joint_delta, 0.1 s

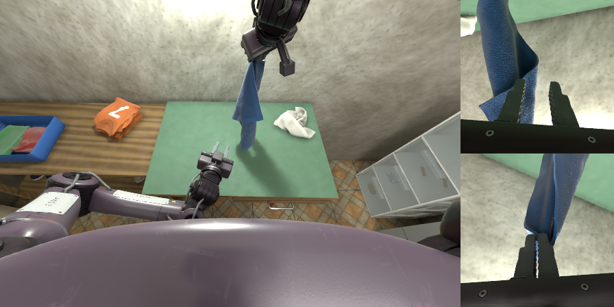R joints 125 27 -107 101 -73 -6 137, 596 -85 497, 61 -1 -79, -35 89 -28, 2. L joints 40 33 -110 112 76 -45 15, 463 30 231, 93 -20 -32, 27 94 19, 28. Torso joints 844. Base. Head 0 60. Camera 123 0 778, 50 0 -87, 0 -100 0

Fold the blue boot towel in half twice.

R495494505486492510529498 L448470541478520555485500 B500500500 E500500
